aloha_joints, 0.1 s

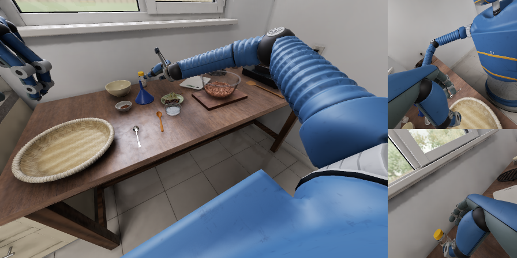R joints 104 35 58 79 22 35 -7, 1024 -253 109, 70 58 -42, 64 -77 0, 72, tips 27 26 198, 42 124 200, 11 124 199, -18 64 107. L joints 129 40 69 82 -29 -83 -66, 597 191 282, 0 0 -100, 26 97 0, 60, tips 27 -32 198, 42 -117 200, 11 -118 199, -18 -64 106. Torso joints 93. Camera 94 -42 444, 65 -37 -67, -49 -87 0
[2.243, 0.695, 1.203, 1.426, -0.502, -1.454, -1.146, 0.39, 0.027, -0.032, 0.198, 0.042, -0.117, 0.200, 0.011, -0.118, 0.199, -0.018, -0.064, 0.106, 1.823, 0.618, 1.009, 1.387, 0.378, 0.615, -0.129, 0.47, 0.027, 0.026, 0.198, 0.042, 0.124, 0.200, 0.011, 0.124, 0.199, -0.018, 0.064, 0.107, 0.093]

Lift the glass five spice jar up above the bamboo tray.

[2.243, 0.695, 1.202, 1.426, -0.502, -1.454, -1.146, 0.39, 0.027, -0.031, 0.198, 0.042, -0.117, 0.200, 0.011, -0.118, 0.200, -0.018, -0.064, 0.107, 1.811, 0.608, 1.012, 1.371, 0.371, 0.611, -0.123, 0.47, 0.027, 0.026, 0.198, 0.042, 0.123, 0.200, 0.011, 0.123, 0.199, -0.018, 0.064, 0.107, 0.093]
